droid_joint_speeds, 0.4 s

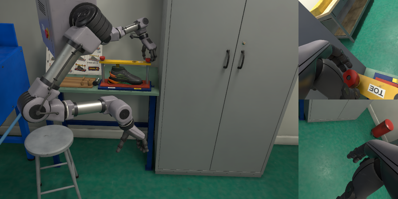R joints -50 6 130 0 -60 0, 143 -299 883, -28 -9 -96, 96 6 -29, 96, tips 15 -12 123, 26 105 124, 5 106 125, -16 106 122, -40 102 103. L joints 42 19 57 51 -92 -76, 600 347 990, 0 0 -100, -34 94 0, 46, tips 15 -16 124, 23 -77 125, 5 -77 125, -11 -40 62, -27 -37 56. Torso joints 599. Base. Camera -267 -1127 1691, 44 74 -51, 87 -50 4

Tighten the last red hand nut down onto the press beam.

[0.00, 0.00, 0.00, 0.00, 0.00, 0.00, 0.00, 0.000, 0.000, 0.000, 0.000, 0.000, 0.000, 0.000, 0.000, 0.000, 0.000, 0.000, 0.000, 0.000, 0.000, 0.000, -0.68, -0.12, 1.04, -0.83, 0.74, 2.11, 0.52, 0.000, 0.000, 0.000, 0.000, 0.000, 0.000, 0.000, 0.000, 0.000, 0.000, -0.001, 0.003, 0.001, 0.000, 0.003, 0.000, 0.000, 0.000, 0.000]
